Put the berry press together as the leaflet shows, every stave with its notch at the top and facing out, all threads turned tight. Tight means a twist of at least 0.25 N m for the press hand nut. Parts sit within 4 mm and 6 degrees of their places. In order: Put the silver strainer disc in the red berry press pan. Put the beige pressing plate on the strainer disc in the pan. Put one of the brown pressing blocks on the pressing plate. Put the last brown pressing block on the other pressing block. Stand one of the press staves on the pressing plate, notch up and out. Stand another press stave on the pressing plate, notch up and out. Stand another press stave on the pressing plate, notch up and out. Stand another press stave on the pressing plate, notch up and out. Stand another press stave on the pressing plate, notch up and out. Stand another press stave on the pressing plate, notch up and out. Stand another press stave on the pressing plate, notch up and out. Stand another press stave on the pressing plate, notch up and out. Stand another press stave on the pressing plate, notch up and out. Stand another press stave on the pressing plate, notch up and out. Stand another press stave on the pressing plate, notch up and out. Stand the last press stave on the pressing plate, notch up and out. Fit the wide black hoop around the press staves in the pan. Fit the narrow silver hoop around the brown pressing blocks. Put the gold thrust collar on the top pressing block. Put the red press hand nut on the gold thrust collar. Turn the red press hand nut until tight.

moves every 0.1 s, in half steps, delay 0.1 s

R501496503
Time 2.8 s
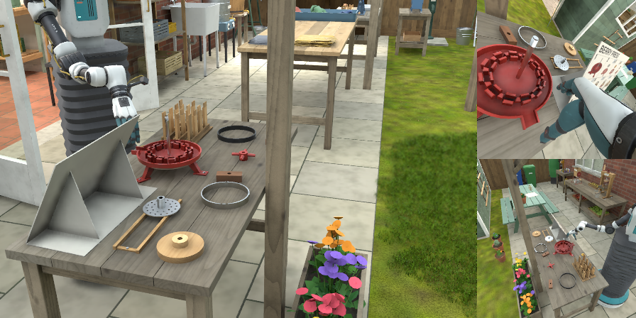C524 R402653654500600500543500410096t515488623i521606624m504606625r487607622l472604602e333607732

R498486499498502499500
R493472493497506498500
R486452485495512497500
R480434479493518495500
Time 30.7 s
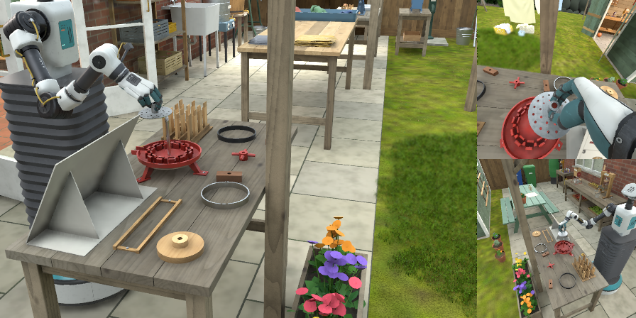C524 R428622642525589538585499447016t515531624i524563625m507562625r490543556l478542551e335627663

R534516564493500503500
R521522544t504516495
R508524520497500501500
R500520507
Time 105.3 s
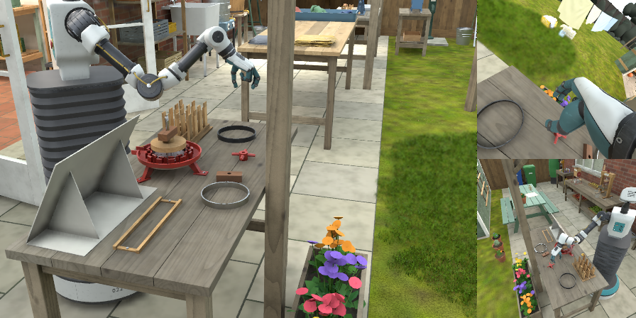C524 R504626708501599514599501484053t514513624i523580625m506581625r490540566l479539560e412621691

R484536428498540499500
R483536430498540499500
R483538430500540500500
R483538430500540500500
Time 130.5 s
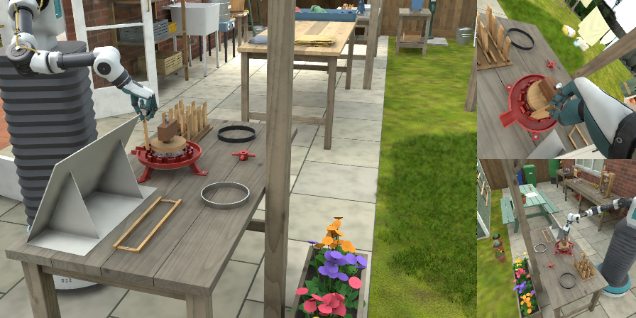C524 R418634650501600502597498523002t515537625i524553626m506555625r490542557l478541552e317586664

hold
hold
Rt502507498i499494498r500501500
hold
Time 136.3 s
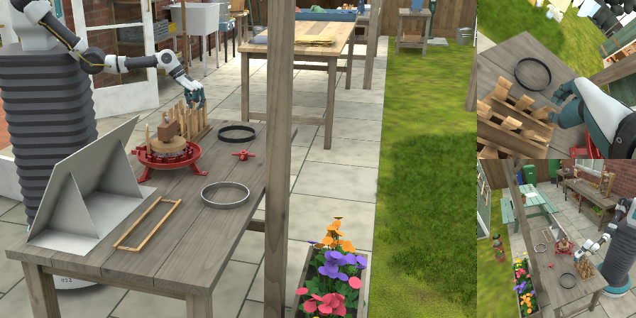C524 R453653732500600499596500471019t515530625i524564625m506564625r490540566l478539559e349604743

R497514501
hold
hold
R499496502
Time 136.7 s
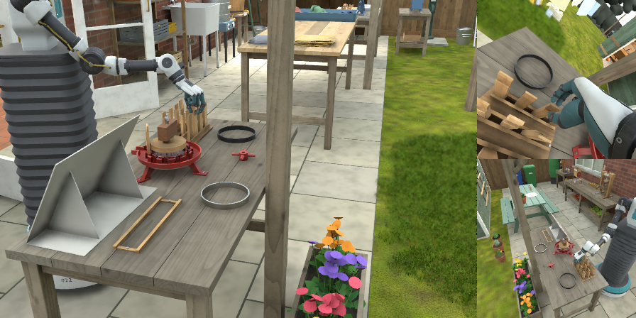C524 R453656732500600499596500471019t515530625i524564625m506564625r490540566l478539559e349604742

hold
Rt500506500i500496500m500495500
hold
Rt500506500i500495500
Rt500506500i500495500m500495500
Rt500505500i500495500m500495500
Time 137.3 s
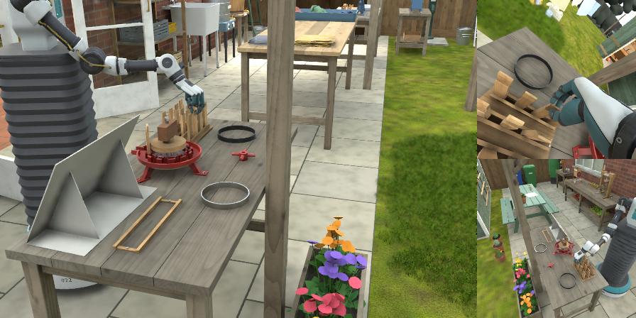C524 R453656732500600499596500471007t515536625i524559625m506559625r490540566l478539559e349604742

Rt500505500i500495500
Rt500501499i500495500m501500500
Rt500506498i499499499m500499499
Rt501510496i499497498m500496498r500500498l501500498
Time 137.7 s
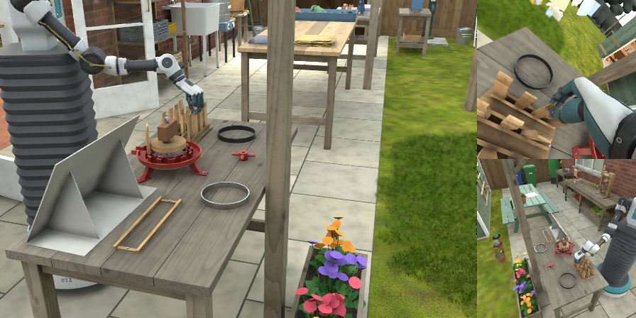C524 R453656732500600499596500471004t515538625i524555626m507557626r490540566l478539559e349604742

Rt501511497i499499499r500500497
Rt501509497i499497499l501500497
Rt501508498r500500497
Rr500500497l500500498
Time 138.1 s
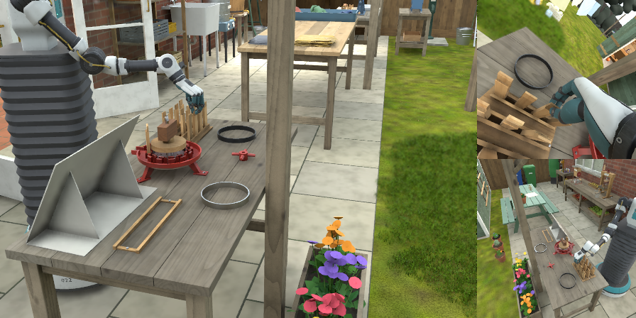C524 R453656732500600499596500471002t515540624i523557626m507556625r490540563l479539556e349604742

Rl500500498
R498492503r500500497l500500498
R498472503
R497450501r500501498l500501498
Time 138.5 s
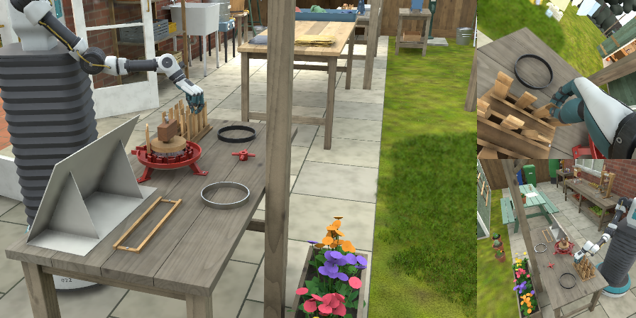C524 R452654732500600499596500471002t515539625i523557626m507556625r490540560l479540554e349604743

R497424501
R497408501
R499394502r500501499l500501499
R497390501
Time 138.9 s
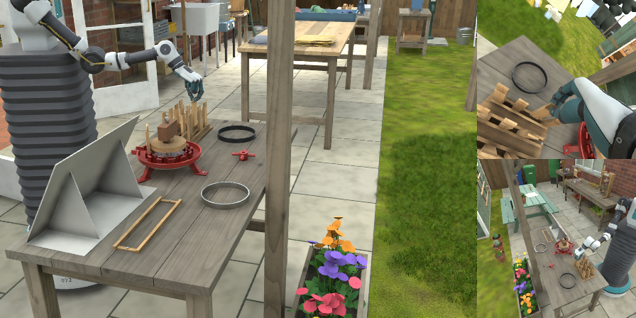C524 R452637732500600499596500471002t515540625i523557626m507556625r490541559l478541553e351603743

R495386497
R492390487r500501499
R480402465
R467422441500500500500
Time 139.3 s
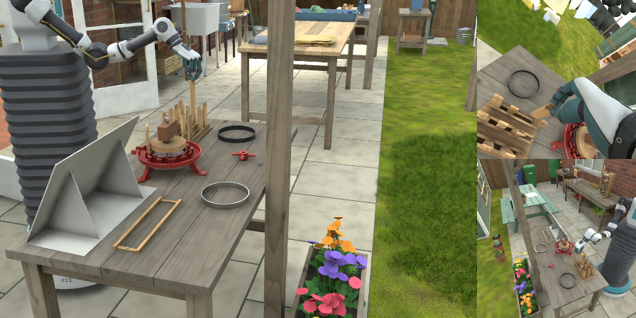C524 R451615729500600499596500471002t515540625i523557626m507556625r490542557l478541552e355599742

R455450421
R449476409
R446490405501500498500
R447494403
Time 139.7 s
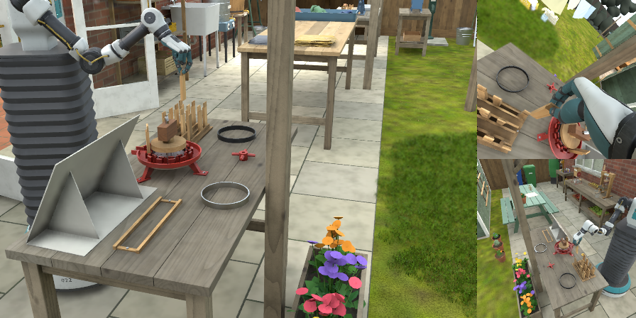C524 R441608710501600500596499471002t515540625i523557626m507556625r490542557l478541552e351603726

R448496406
R448498406
R447498403
R446498402
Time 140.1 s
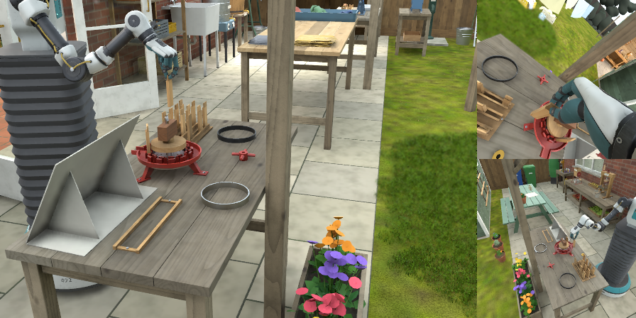C524 R432609692501600500596499471002t515540625i523557626m507556625r490542557l478541552e344605709

R447496403501498498500
R446496405
R449498409
R453500417
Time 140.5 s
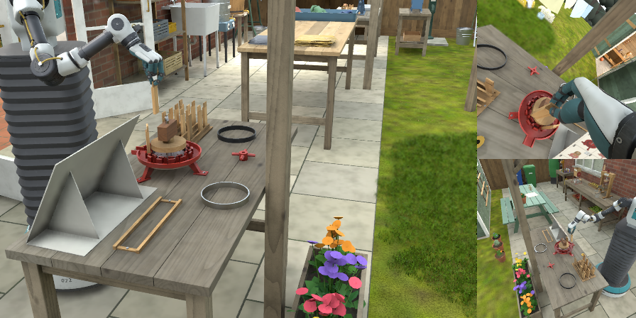C524 R420609669502600500596499472002t515540625i523557626m507556625r490542557l478541552e322594673

R467528439
R484566467
R499592487
R509594494
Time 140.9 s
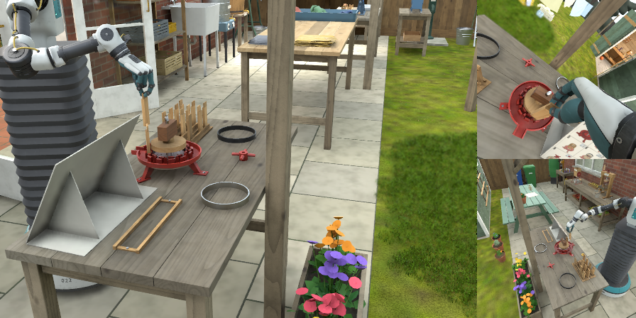C524 R416621660502600501596499472002t515540625i523557626m507556625r490542557l478541552e312589666

R514578497
R513556499
R509530501
R502510501
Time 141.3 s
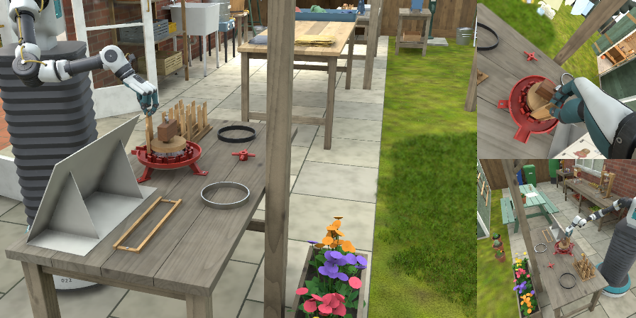C524 R418634659502600501596499472002t515540625i523557626m507556625r490542557l478541552e315598674

R500498500
hold
hold
hold
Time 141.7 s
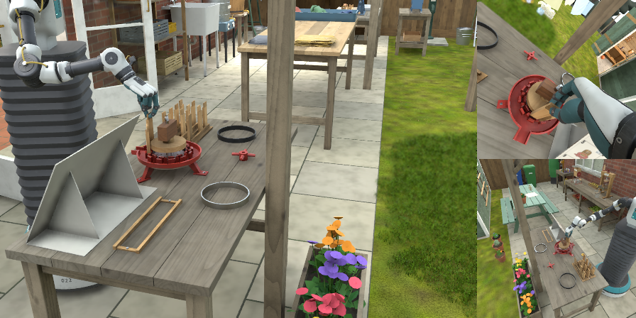C524 R418634659502600500596499472002t515540625i523557626m507556625r490542557l478541552e315598674

hold
hold
R499496504
hold
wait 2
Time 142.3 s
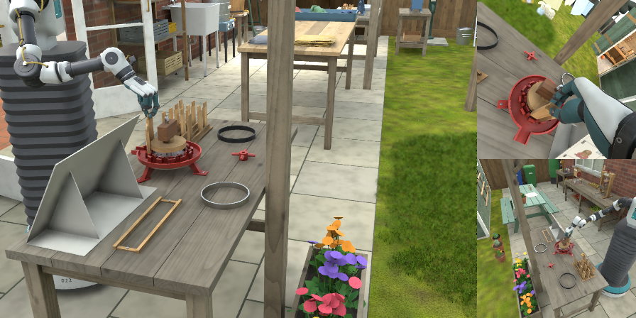C524 R418634659502600500596498472002t515540625i523557626m507556625r490542557l478541552e315598674

R498494503498498499500
R495492504497494498500
R492494504
R493498503498496499500
hold
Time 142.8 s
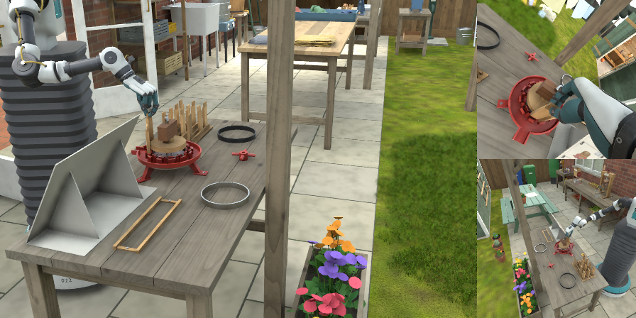C524 R418634659503600499597497474002t515540625i523557626m507556625r490542557l478541552e313597673

Rt500507498m499495498
hold
hold
hold
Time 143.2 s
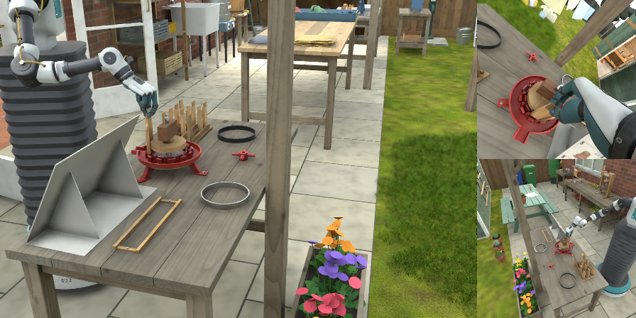C524 R418634659503600499597497475002t515539625i523557626m506556625r490542557l478541552e313597673

R499502502499500502500
R500506500
R500510500
R499512502
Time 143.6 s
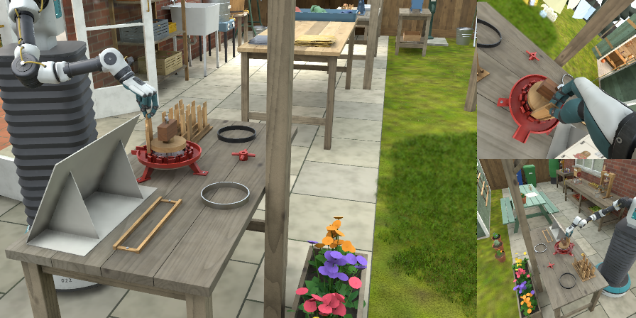C524 R418635659502600498597497475002t515539625i523557626m506556625r490542557l478541552e313598674

R498516503
R498520503
R501524503
R501526503
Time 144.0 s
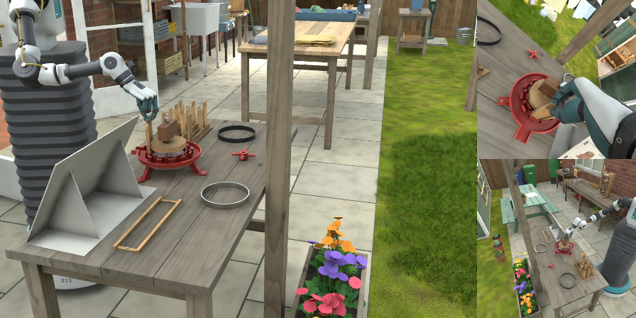C524 R417640659502600498597498475002t515539625i523557626m506556625r490542557l478541552e313600676

R501516503
hold
hold
Rt500506498i500497499m500497499
Rt500502500i500499500m500499500
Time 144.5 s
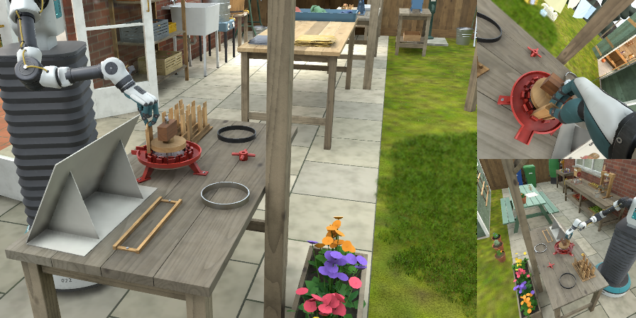C524 R418643659502600498597497475002t515539625i523557626m506556625r490542557l478541552e313601677

Rt500499500i500501500m500501500
R499498502t500497500i500503500m500503500
Rt500495500i500505500m500505500
Rt500490499i500509500m500509500r500499504l500499502
Rt500493500i500505500m500506500l501497503
Ri500502500m500503500l501498505
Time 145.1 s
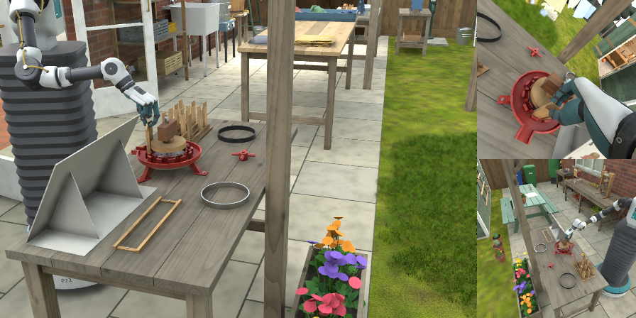C524 R418643659502600499597498475017t515532625i524564626m506563625r490541559l478541553e313601677

Rt500499500r500500502
Rr500500502l500500503
Rl500500503
Rr500500502l500500502
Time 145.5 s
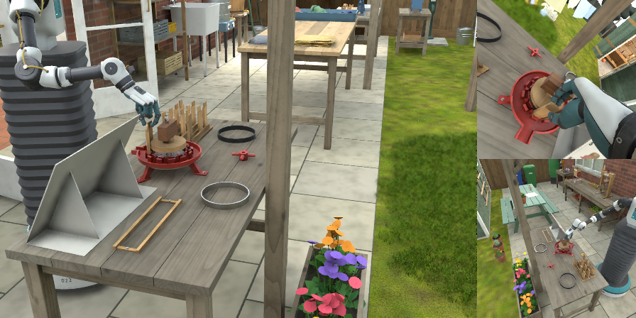C524 R418643659502600498597497475020t515530625i524564626m506564626r490541563l479539557e313601677

R499492502r500500502
R496472502l500500501
R494452508502500501500r500500502
R504442529504500501500r500499501
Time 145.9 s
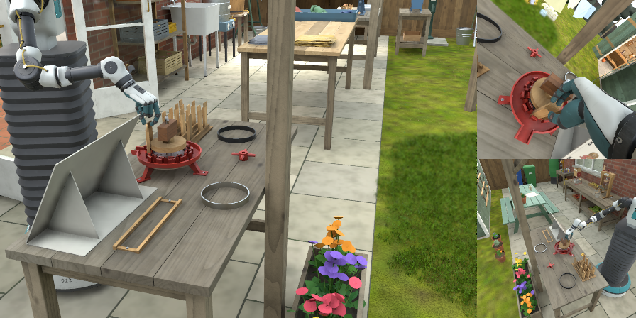C524 R417640659502600499597498475020t515529625i524564626m506564626r490541565l479539559e313599674

R518446556507500500500
R533472583509500497500r500499501
R543500600512500496500
R547516608514502497500
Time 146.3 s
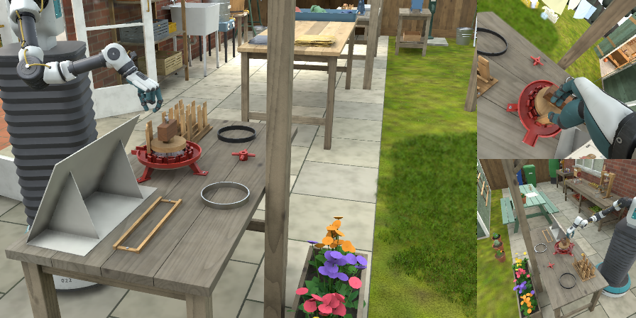C524 R422632672503600504597498475020t515529625i524564626m506564625r491540566l478539560e320605684

R547516605513502499500
R545516604511502498500
R546516602512500496500
R546516602514500497500
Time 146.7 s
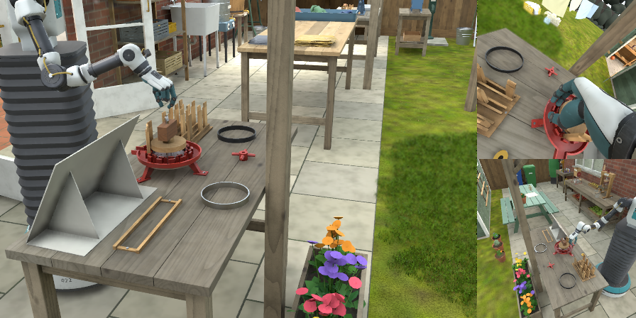C524 R432636694505599514596499474020t515529625i524564626m506564625r491540566l479539560e331612706

R545516604514502497500
R544516603512502496500
R546516607513502495500
R545516604512502496500
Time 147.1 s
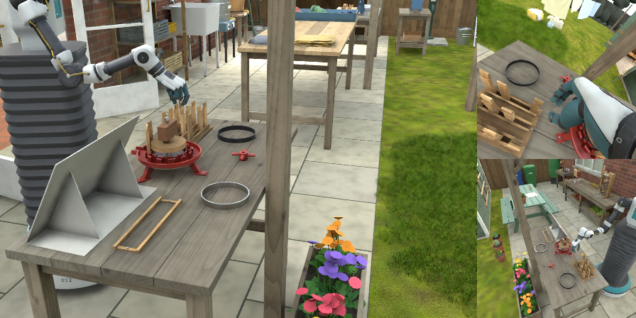C524 R440640713506597522596500473020t515529625i524564626m506564626r491540566l479539560e337612720

R544516605512502496500
R544516603512502496500
R541518599512500496500
R532524578509500497500
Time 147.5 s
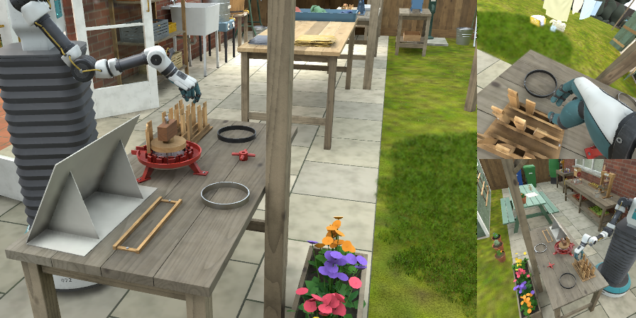C524 R452644738509594532596500472020t515529625i524564626m506564626r491540566l479539560e345608738

R517528546507502497500
R505518521
R501502506
hold
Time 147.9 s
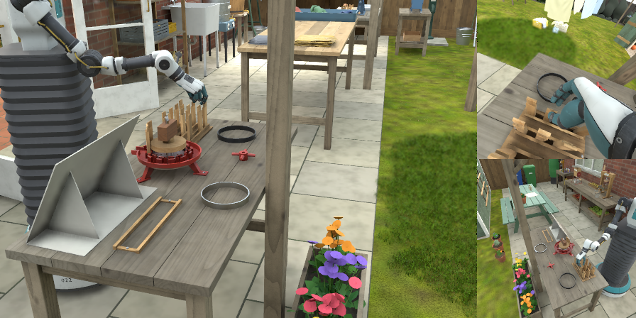C524 R455649747510593536596501471020t515529625i524564626m506564626r491540566l479539560e347606741

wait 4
R497498501
hold
hold
R496496502
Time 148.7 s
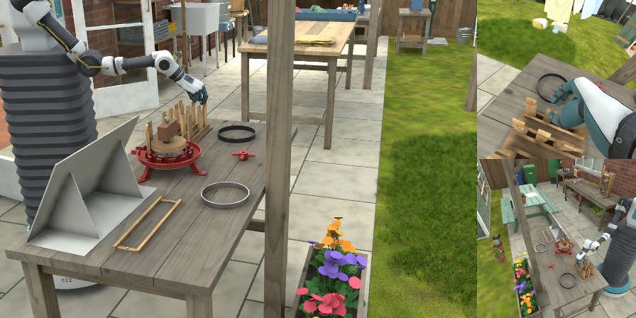C524 R455649746510593536596500471020t515529625i524564626m506564626r491540566l479539560e347606741

hold
R498498503
R499510502
R500522500
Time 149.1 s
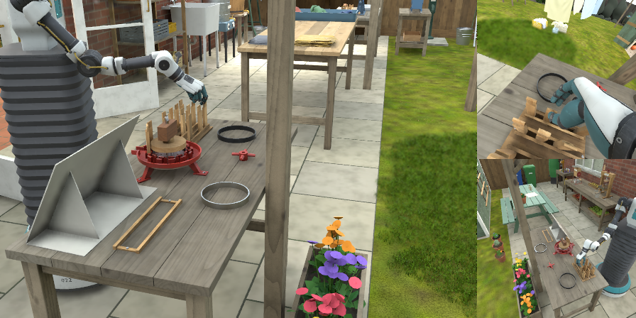C524 R455650747510593536596501471020t515529625i524564626m506564626r491540566l479539560e347606741

R500526500
R499522502
R497514501
R497504501
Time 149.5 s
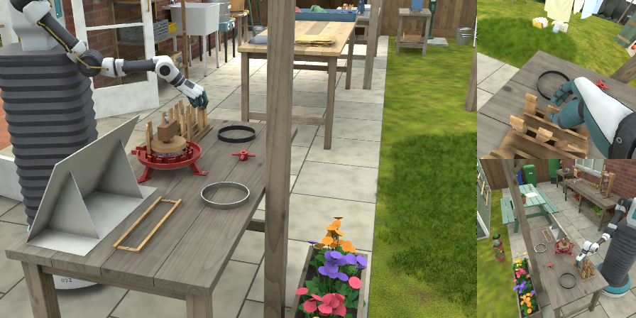C524 R455656746510593536596501471020t515529625i524564626m506564626r491540566l479539560e347606741

hold
hold
Rt500506500i500494500m500495500
hold
Rt500506500i500494500m500494500
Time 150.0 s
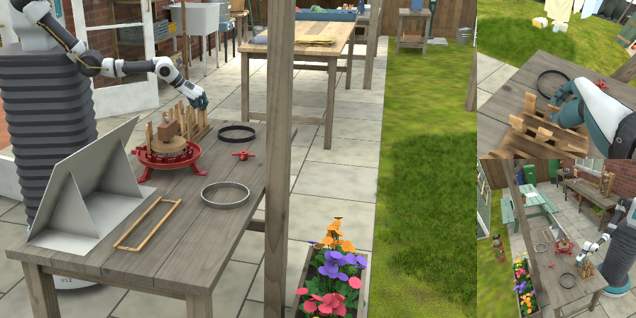C524 R455656746510593536596500471012t515533625i524560626m506561626r491540566l479539560e347606741

Rt500506500i500494500m500494500
Rt500505500i500494500m500494500
Rt500505500i500493500m500494500
Rt500503499i500497499m500499499
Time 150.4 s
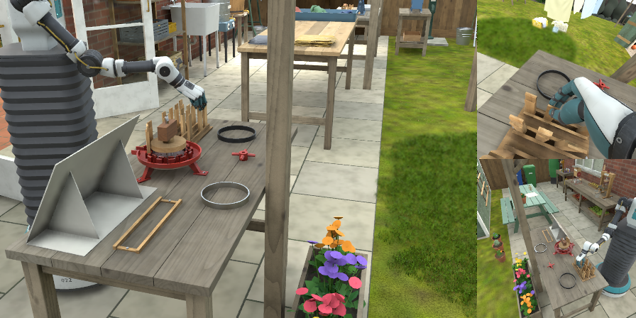C524 R455656746510593536596500471003t515537625i524555627m506555626r491540566l479539560e347606741

Rt500508497i499497498m500498498r499501498l500500499
Rt501510496i499496497m500497497r500500497l501500497
Rt501512497i499496498m500494498
Ri499494498r500500497
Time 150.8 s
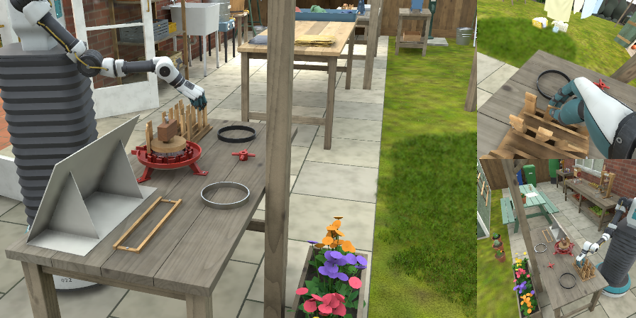C524 R455656746510593536596501471002t515538624i524555626m507555625r490540564l479539558e347606741

Rr500500497l501500497
hold
Rr500500497
R499484502l500501498
